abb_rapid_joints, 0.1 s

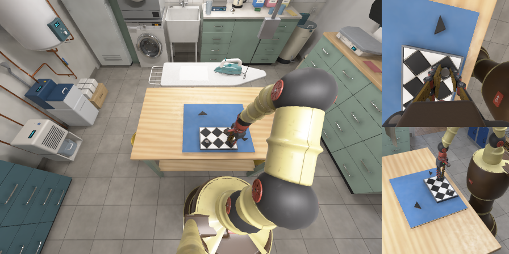R joints 14 7 43 107 1 22 62, 445 -98 949, 0 0 -100, -97 -24 0, 26. Torso joints 333. Base. Camera 45 190 1809, 51 0 -86, 0 -100 0
MoveAbsJ [13.6,7.4,43.4,107.1,0.6,22.0,62.1], vmax, fine, tool0;
g_MoveTo 25.5;
Set_torso [332.9];
Set_base [0.0,0.0,0.0];

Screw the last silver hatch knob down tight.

MoveAbsJ [13.5,7.4,43.3,107.2,0.6,22.0,92.7], vmax, fine, tool0;
g_MoveTo 16.2;
